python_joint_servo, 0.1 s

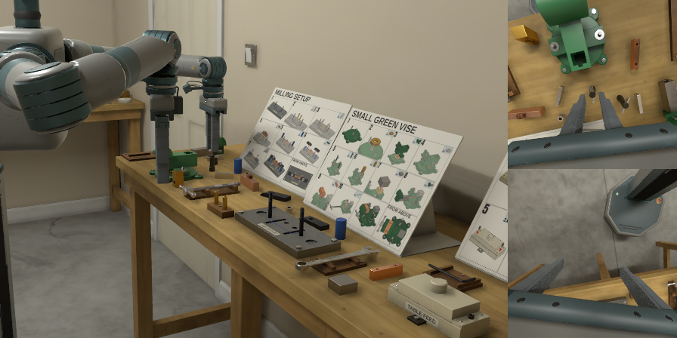R joints 94 77 -78 140 -78 99 -117, 375 -370 189, 0 0 -100, 0 100 0, 128. L joints 81 54 -82 112 -95 92 -107, 557 297 83, 0 0 -100, -25 97 0, 30. Torso joints 708. Base. Camera 343 -1667 535, 17 95 -26, 98 -17 2
right.servo_j([1.634, 1.351, -1.365, 2.436, -1.356, 1.733, -2.038])
right.gripper.move(0.128)
left.servo_j([1.409, 0.938, -1.436, 1.958, -1.659, 1.606, -1.875])
left.gripper.move(0.030)
torso.move(0.708)
base.move(0.000, 0.000, 0.000)

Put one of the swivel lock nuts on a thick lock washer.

right.servo_j([1.632, 1.352, -1.366, 2.437, -1.360, 1.731, -2.039])
left.servo_j([1.381, 0.937, -1.460, 1.953, -1.692, 1.570, -1.877])
torso.move(0.709)
